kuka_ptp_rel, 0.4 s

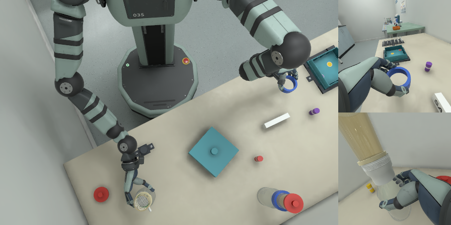R joints 52 19 88 60 -27 33 -29, 691 -73 861, 68 65 -35, 69 -72 -1, 63, tips 13 2 105, 18 77 106, 3 78 105, -11 77 102. L joints 107 26 -3 125 61 34 144, 306 510 883, 53 38 -76, 60 -80 2, 60, tips 13 -6 105, 18 -78 106, 3 -78 105, -11 -74 102. Torso joints 784. Base. Camera 607 16 1906, -21 2 -98, 8 100 1

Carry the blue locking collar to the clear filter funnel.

R: PTP_REL {A1 0.00, A2 0.05, A3 -0.02, A4 0.10, A5 -0.05, A6 0.05, A7 -0.03}
R: GRIP(48.5)
L: PTP_REL {A1 6.82, A2 -8.29, A3 4.74, A4 3.86, A5 1.59, A6 0.85, A7 -6.73}
L: GRIP(44.0)
L: SET_thumb({thumb_x 1.8, thumb_y -17.9, thumb_z -5.4})
L: SET_index({index_x 0.2, index_y 10.5, index_z -0.8})
L: SET_middle({middle_x -0.5, middle_y 5.1, middle_z -0.8})
L: SET_ring({ring_x 0.9, ring_y 1.9, ring_z 0.0})
